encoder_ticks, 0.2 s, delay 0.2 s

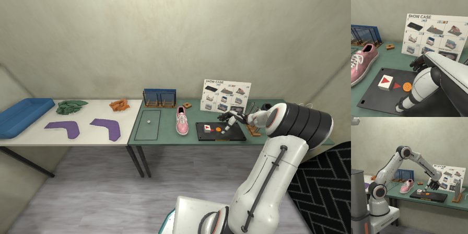R joints 25 36 96 53 52 -78, 709 -85 92, -1 54 -84, 100 2 0, 136, tips 21 -15 175, 29 148 177, 6 140 178, -18 143 174, -41 136 152. Torso joints 491. Base. Camera 24 169 763, 72 12 -68, 16 -99 0
2333,2454,3137,2655,2641,1165,136,21,-15,175,29,148,177,6,140,178,-18,143,174,-41,136,152,491,0,0,2048

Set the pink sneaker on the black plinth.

2329,2440,3152,2671,2623,1168,129,21,-10,176,29,142,178,6,137,178,-18,140,172,-39,135,152,491,0,0,2048
